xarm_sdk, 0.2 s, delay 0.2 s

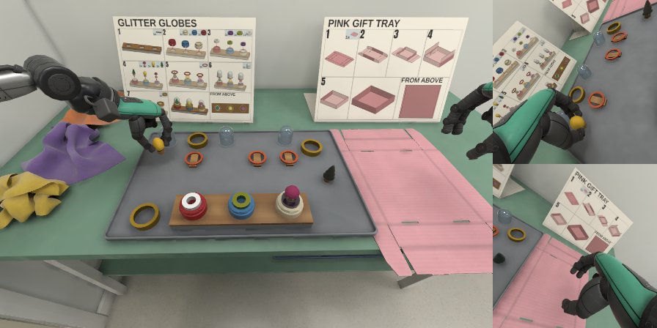R 454 -380 183, 0 0 -100, 99 -14 0, 49, tips 15 15 125, 24 79 126, 6 79 126, -10 41 66, -21 39 59. L 559 214 82, 0 0 -100, -78 63 0, 19, tips 15 -28 124, 24 -61 126, 6 -63 125, -10 -41 57, -22 -42 51. Base. Head 0 35. Camera 180 0 417, 68 0 -74, 0 -100 0
right.set_servo_cartesian([454.5, -380.2, 183.1, -180.0, -0.1, 81.7])
right.set_gripper_position(438)
right.move_thumb(15.1, 14.5, 124.6)
right.move_index(24.2, 78.9, 125.7)
right.move_middle(6.0, 79.0, 125.6)
right.move_ring(-9.9, 40.8, 66.2)
right.move_little(-21.0, 39.0, 59.5)
left.set_servo_cartesian([558.5, 213.8, 81.9, 180.0, 0.0, -128.8])
left.set_gripper_position(172)
left.move_thumb(14.8, -27.8, 124.4)
left.move_index(24.0, -61.3, 125.9)
left.move_middle(6.0, -63.1, 125.1)
left.move_ring(-10.1, -41.5, 56.5)
left.move_little(-21.6, -41.6, 51.5)
base.move(0.0, 0.0, 0.0)
head.move(-0.1, 35.1)

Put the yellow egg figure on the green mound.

right.set_servo_cartesian([454.3, -380.5, 183.0, -180.0, -0.1, 81.7])
right.set_gripper_position(441)
right.move_thumb(15.2, 14.7, 124.6)
right.move_index(24.2, 79.0, 125.7)
right.move_little(-20.7, 39.0, 59.6)
left.set_servo_cartesian([500.8, 134.3, 100.6, 179.4, -0.4, -124.9])
left.set_gripper_position(41)
left.move_thumb(16.7, -40.4, 121.5)
left.move_index(22.7, -53.8, 123.7)
left.move_middle(5.5, -57.7, 123.3)
left.move_ring(-10.1, -43.5, 55.5)
left.move_little(-21.3, -41.8, 51.3)
base.move(0.0, -0.1, 0.0)
head.move(-0.2, 35.2)
